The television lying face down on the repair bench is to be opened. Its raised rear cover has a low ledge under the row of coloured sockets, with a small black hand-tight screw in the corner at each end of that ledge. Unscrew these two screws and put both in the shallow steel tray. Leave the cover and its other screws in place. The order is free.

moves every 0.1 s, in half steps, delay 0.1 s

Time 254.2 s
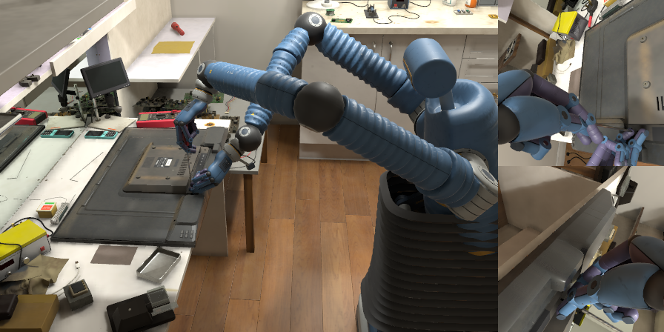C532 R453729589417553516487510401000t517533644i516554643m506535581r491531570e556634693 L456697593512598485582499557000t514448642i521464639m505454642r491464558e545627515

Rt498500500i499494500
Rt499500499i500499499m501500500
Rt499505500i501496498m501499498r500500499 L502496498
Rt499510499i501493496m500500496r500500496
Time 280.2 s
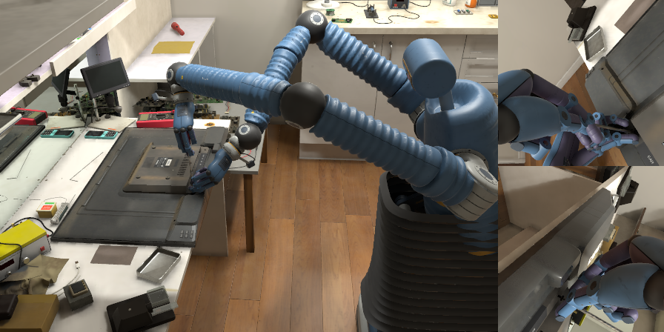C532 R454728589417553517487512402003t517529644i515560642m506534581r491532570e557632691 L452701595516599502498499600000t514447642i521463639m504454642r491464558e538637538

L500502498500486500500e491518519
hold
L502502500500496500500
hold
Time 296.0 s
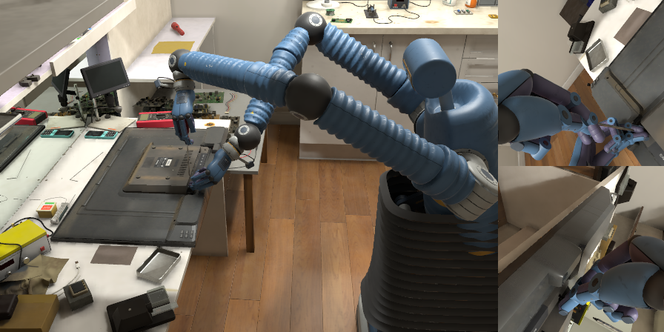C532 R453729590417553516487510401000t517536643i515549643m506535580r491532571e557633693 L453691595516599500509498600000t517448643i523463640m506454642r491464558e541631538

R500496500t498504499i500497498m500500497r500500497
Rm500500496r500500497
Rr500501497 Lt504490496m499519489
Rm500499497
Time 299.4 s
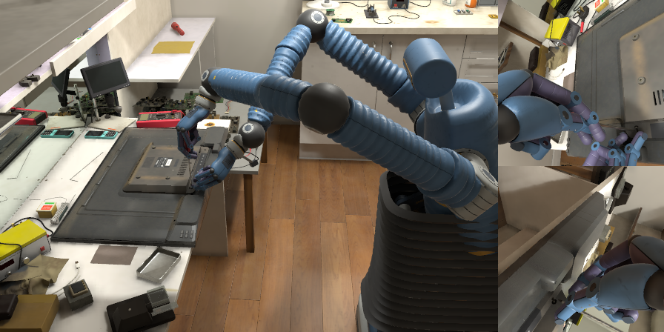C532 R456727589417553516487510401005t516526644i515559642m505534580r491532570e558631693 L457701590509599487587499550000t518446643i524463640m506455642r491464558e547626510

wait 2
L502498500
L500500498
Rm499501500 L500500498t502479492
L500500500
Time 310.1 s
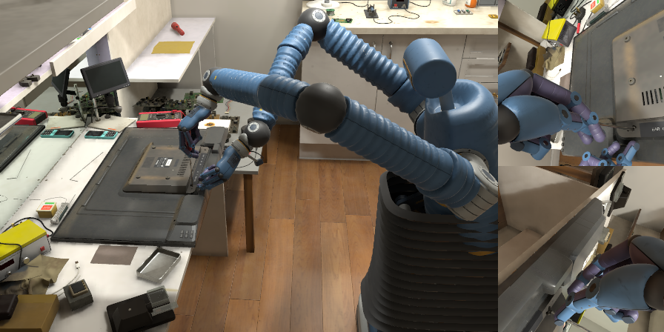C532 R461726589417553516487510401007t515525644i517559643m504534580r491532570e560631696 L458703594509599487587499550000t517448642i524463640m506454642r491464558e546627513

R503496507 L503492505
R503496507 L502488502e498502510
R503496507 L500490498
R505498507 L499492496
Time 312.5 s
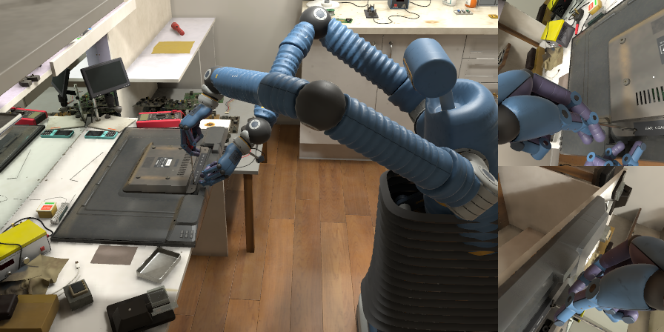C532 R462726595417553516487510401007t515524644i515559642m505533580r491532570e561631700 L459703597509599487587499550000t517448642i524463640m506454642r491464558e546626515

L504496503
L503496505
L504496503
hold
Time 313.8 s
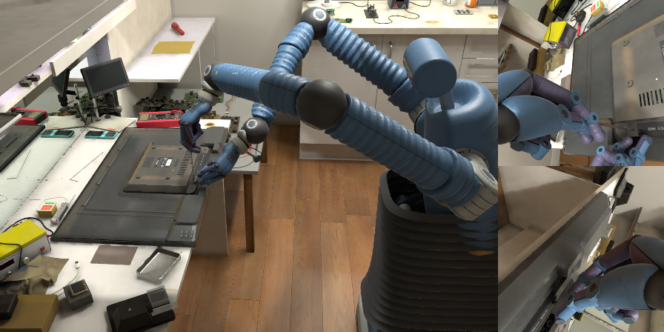C532 R458727597417553516487510401004t515527644i516557642m505534579r491532569e561632701 L459698596509599487587499550000t517448642i524463640m506454642r491464558e547625514

R484502501t500502500m500500497r500501498 L496460485e504496501
R486502500t500499500i500501500m500500501r500500501 L497474491
R490502500t500502500i500498499m500500499r500499500
R494504501t499502500m500500497r500500498 L502496500
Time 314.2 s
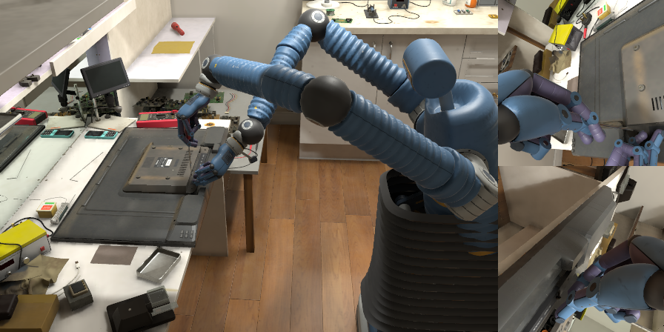C532 R455728597417553516487510401003t516527644i516557642m505534579r491532569e560633700 L458693594509599487587499550000t517448642i524463640m506454642r491464558e549623513

R496504499m500500496r500500496
R500502498m500500496r500501497
Ri499500500m500500496r500501498
R502500500m500500496r500501498
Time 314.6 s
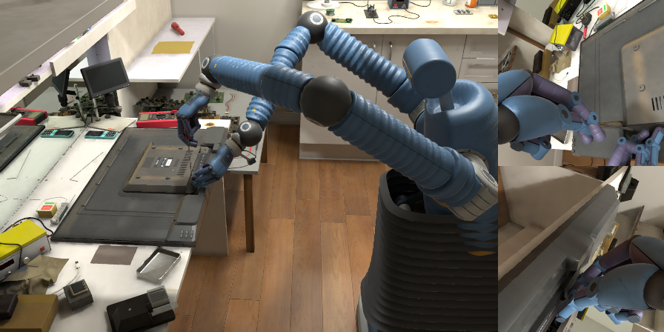C532 R455730597417553516487510401001t516529645i516555641m505534576r491533565e559635700 L458693594509599487587499550000t517448642i524463640m506454642r491464558e549623513

Rm500501496
hold
Ri500499500
Rt499497500i500503502m500499506r500498507
Ri500502502m499499506r500499507
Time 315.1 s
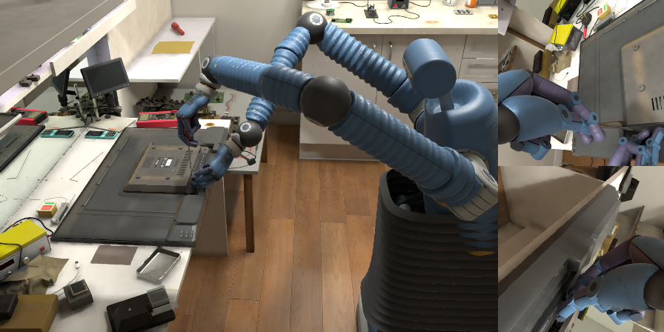C532 R454730597417553516487510401001t516529645i515555641m505535574r491533564e559635700 L458693594509599487587499550000t517448642i524463640m506454642r491464558e549623513

Rm499499504r500499505
Rr500500501
R504498503
Ri499498499
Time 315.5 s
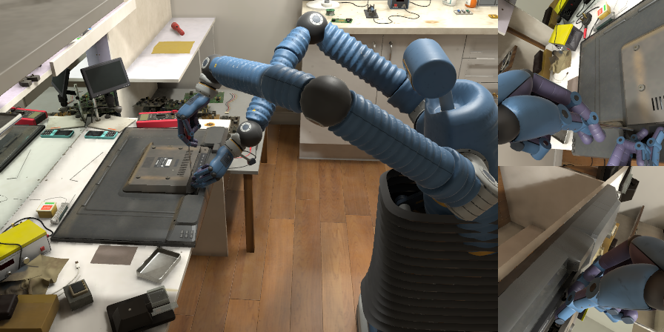C532 R454730597416553516487510401004t515527645i516558643m504533578r491531571e559635700 L458693594509599487587499550000t517448642i524463640m506454642r491464558e549623513

R502500502i499497499
hold
Ri500497499
hold
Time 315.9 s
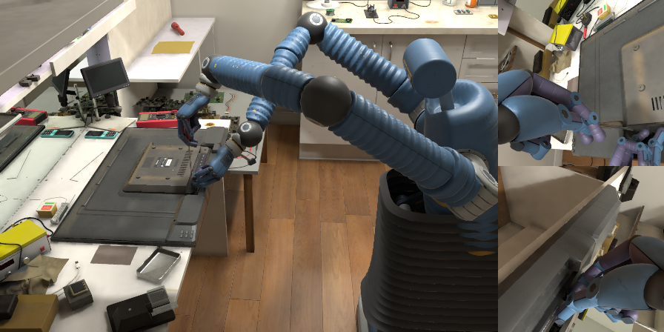C532 R454730597416553516487510401004t515526645i515557642m504533578r491531571e559635701 L458693594509599487587499550000t517448642i524463640m506454642r491464558e549623513

Rm499501502
hold
Ri501498500
Rt499503499i501496500
hold
R502500500t500504500
Rt500504500i501495500
Rt499504500m499501502
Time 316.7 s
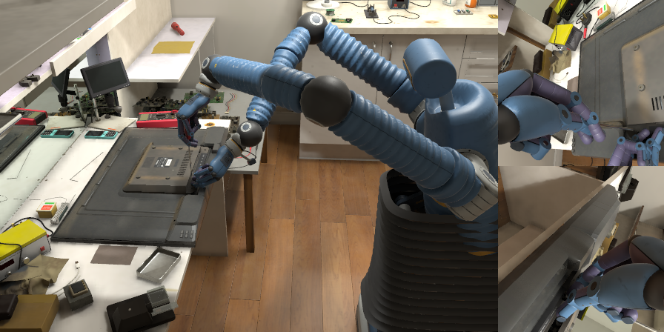C532 R455730597416552516487510401000t516530644i516556643m504533578r491531571e559636701 L458693594509599487587499550000t517448642i524463640m506454642r491464558e548623513

Ri501495500
Rt499503500i501494499
Rt499503500i500493499
Ri500493499
Ri501494499
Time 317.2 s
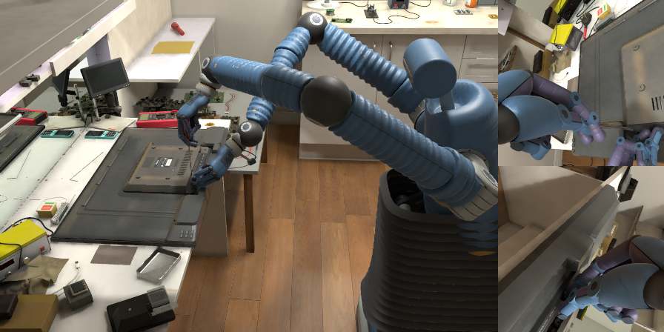C532 R455730597416552516487510401000t515533644i517552643m503534578r491531571e559636701 L458693594509599487587499550000t517448642i524463640m506454642r491464558e548623513

Ri500494499
Rt500502499m501500501
Rt500498500i499499499
Rt500501500i499499498m501500500r500500498
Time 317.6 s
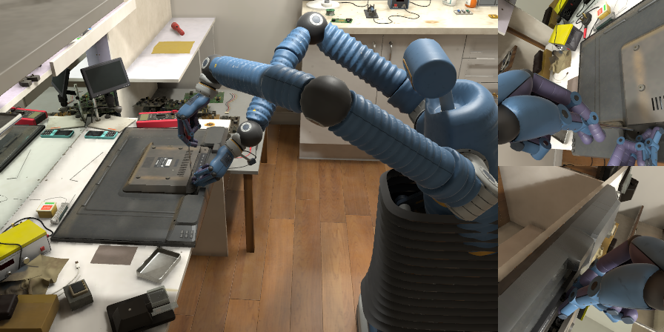C532 R455730597416552516487510401000t515533644i517548643m504534579r491531571e559636701 L458693594509599487587499550000t517448642i524463640m506454642r491464558e548623514

Ri500498498m501501498r500501497
Rt500503500m501501497r500501497
Ri500498500r500501498
Rm501500498r500500498
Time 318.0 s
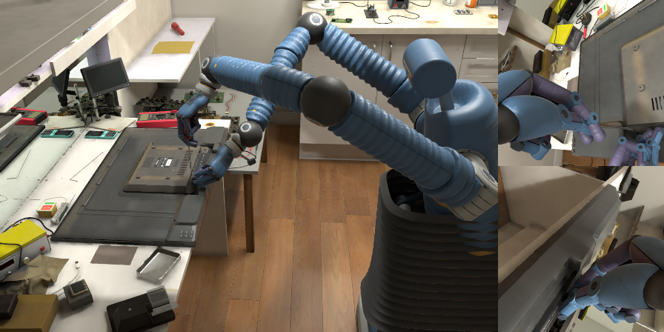C532 R454730597416553516487510401000t515532644i517547642m505535577r491532567e559635701 L458693594509599487587499550000t517448642i524463640m506454642r491464558e549623513

hold
hold
hold
R502496500
R502494498
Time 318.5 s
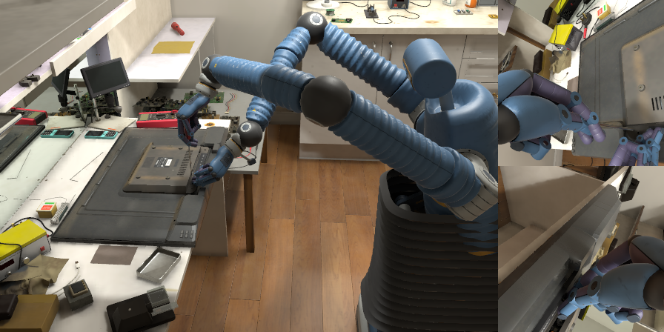C532 R455730597416553516487510401000t515532644i516547642m506535576r491532566e559635701 L458693594509599487587499550000t517448642i524463640m506454642r491464558e549623513

R502494498
R502492498i499498499m501500499
R502492500t498502499
R502492500t499501499
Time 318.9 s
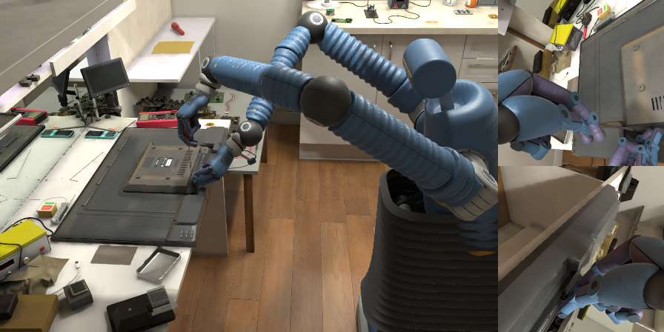C532 R455729597417553516487510401000t516534644i515546642m506535576r491532566e559635700 L458693594509599487587499550000t517448642i524463640m506454642r491464558e549623513

Rt499501500i500498500
Rt499502500
Ri500497499
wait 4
R502492500t499502500i501499499 Lt497478492m498521488
R502488500t499498500i500504500m500500501r500500502
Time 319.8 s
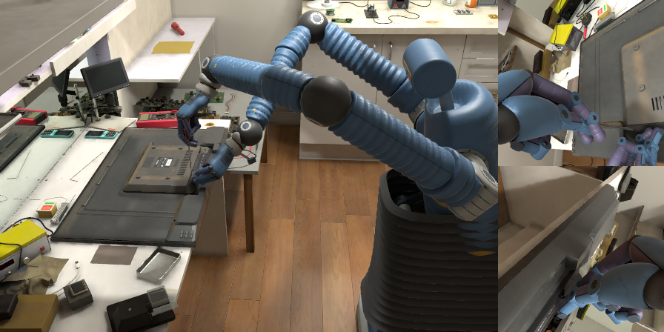C532 R455729597417553516487510401000t516533644i515546642m506535576r491532566e559634700 L458693594509599487587499550000t517448642i524463640m506454642r491464558e549623513

R504484501t499494500i500510500m500500503r500499504
R508482499t499492499i500511500m500500504r500499504
R518482499
R527484496t498494499m500500503
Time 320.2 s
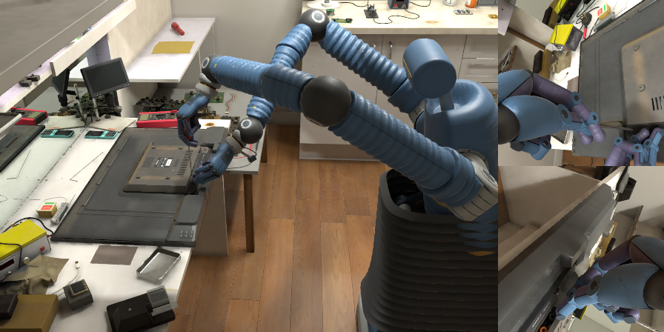C532 R456726597416553516487510401000t517530644i515556642m506534579r491531570e561632700 L458693594509599487587499550000t517449642i524463640m506454642r491464558e549623513

R535486498
R537490496
R525492498
R512496500
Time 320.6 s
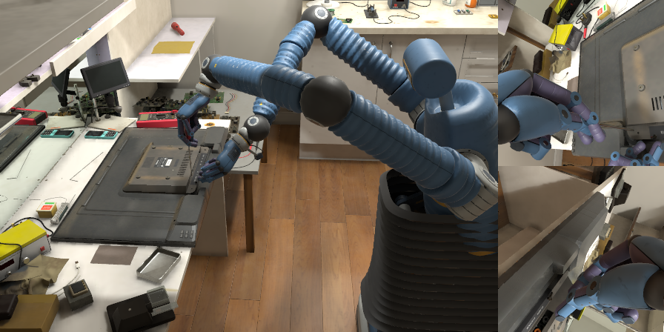C532 R462725597416553516487510401002t517529644i516558642m506534580r491531570e563630702 L458693594509599487587499550000t517449642i524463640m506454642r491464558e549623513

hold
hold
hold
L511506508
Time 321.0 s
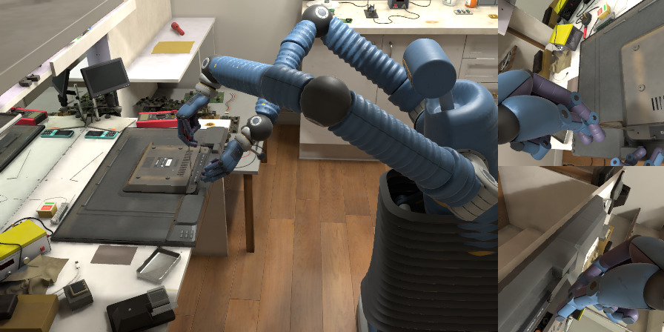C532 R463725597417553516487510401002t517529644i516558642m506534580r491531570e563630702 L458693594509599487587499550000t517449642i524463640m506454642r491464558e549623513

L518518515
Rm499501502 L521526518
L518526513
L513520508
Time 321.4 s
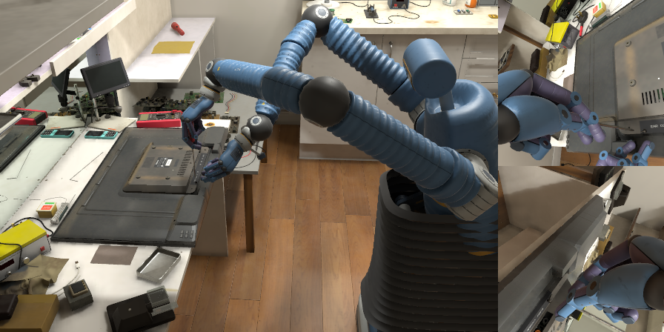C532 R463725597417553516487510401003t517529644i516558642m506534581r491531570e563630702 L461698598509599487587499549000t517449642i524463640m506454642r491464558e548624514

L508514503
L504510501
L504506501
L502502500
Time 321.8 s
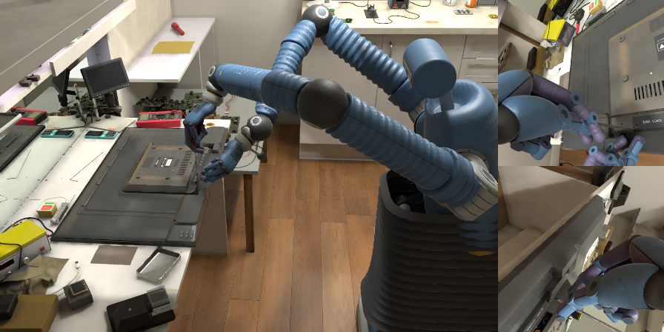C532 R463725597417553516487510401003t516529644i516558642m505534581r491531570e563630702 L462701598509599487587499550000t517449642i524463640m506454642r491464558e547626514

L502500500
hold
hold
hold
L502498500e496504510
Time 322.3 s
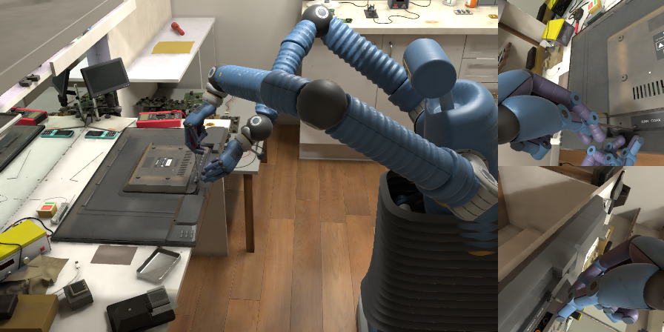C532 R463725597417553516487510401003t516529644i516558642m505534581r491531570e563630702 L462702598509599487587499550000t517449642i524463640m506454642r491464558e547626514

L502500500
Rm501500501 L502500500
L500498498
L498498498
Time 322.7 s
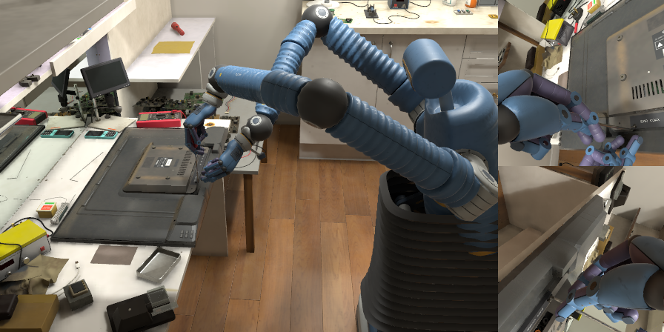C532 R463725597417553516487510401003t517529644i516558642m506534581r491531570e563630702 L462702598509599487587499550000t517449642i524463640m506454642r491464558e547625515

L498498500
L498496500
L498496500
L498496500
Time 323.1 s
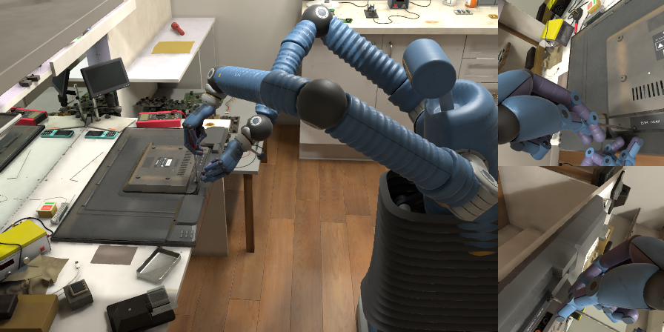C532 R463725597417553516487510401003t517529644i516558642m506534581r491531570e563630702 L461703598509599487587499550000t517449642i524463640m506454642r491464558e546626515

L498496500
L496496499
Rm500501501 L496496499
L496496499
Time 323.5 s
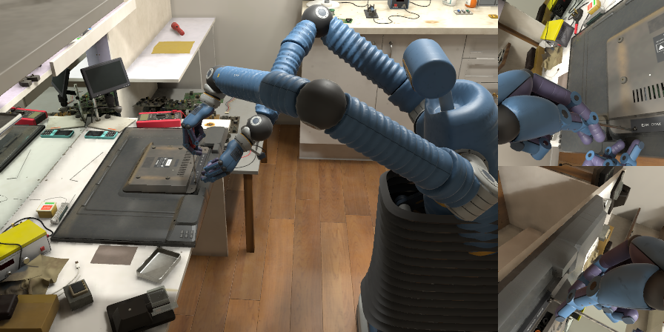C532 R463725597417553516487510401003t517529644i516558642m506534581r491531570e563630702 L460703598509599487587499550000t517449642i524463640m506454642r491464558e546626515

L498496498
L498496498
hold
hold
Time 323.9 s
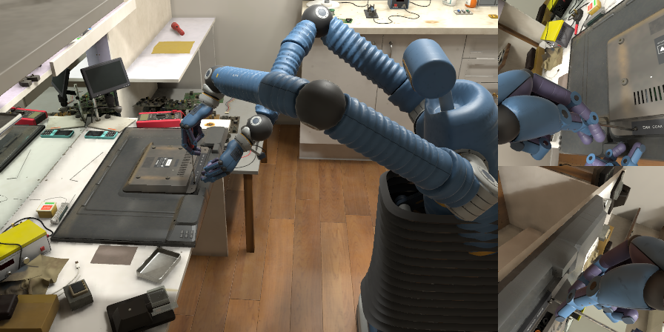C532 R463725597417553516487510401003t517529644i516558642m506534581r491531570e563630702 L459702598509599487587499550000t517449642i524463640m506454642r491464558e546627515

Rm500500502 L504494501
L504488501
L504482501
Rm500501501 L505470497
L503464494
